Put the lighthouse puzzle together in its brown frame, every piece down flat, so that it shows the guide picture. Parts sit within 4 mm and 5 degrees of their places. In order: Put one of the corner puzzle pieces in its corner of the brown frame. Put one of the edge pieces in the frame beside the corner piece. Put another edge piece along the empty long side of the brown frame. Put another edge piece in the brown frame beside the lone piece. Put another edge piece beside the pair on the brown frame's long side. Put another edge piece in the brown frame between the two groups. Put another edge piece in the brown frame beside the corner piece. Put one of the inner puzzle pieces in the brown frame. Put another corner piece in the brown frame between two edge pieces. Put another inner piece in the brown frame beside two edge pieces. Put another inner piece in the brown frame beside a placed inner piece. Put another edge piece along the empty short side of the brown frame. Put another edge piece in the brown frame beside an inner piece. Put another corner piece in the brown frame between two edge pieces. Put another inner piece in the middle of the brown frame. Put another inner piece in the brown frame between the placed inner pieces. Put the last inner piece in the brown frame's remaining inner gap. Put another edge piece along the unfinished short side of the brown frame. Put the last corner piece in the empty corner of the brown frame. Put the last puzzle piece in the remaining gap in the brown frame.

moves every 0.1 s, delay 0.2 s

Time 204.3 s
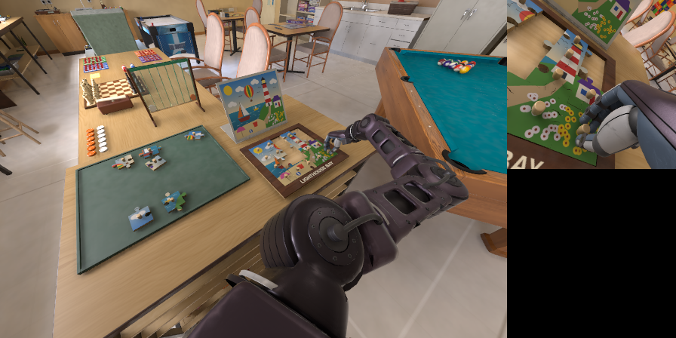C548 R578620384496600500462499593012t512526605i520552606m505549606r492535551l482534546e583570297 E440548

R490483497500499500500t500498500r500500502
R479484495500498500500i499500500
R461487491500496500500i500499500l500500501
R446491486500495499500t500501500r500500501
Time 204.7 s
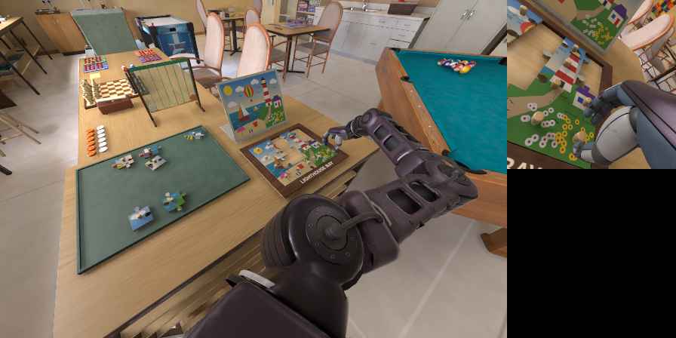C548 R576614383496600500461499592032t512517604i520562605m505561606r492534554l482533549e584568296 E440548

R437495483500494499500
R434497481500493500500r500499501e500495502
R433498481500492501500e498498506
R434499480500492500500e496501510
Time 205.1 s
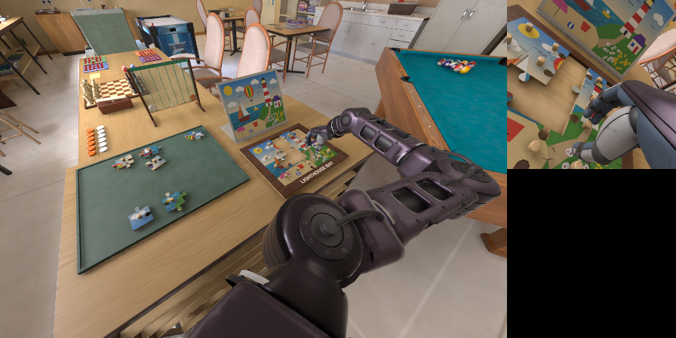C548 R554611378498600500455499589031t512517605i520561605m505561606r492534555l482533550e586563294 E440548

R435499479500493500500
R435499478500493500500
R435500477500493500500e488502524
R435500476500493500500
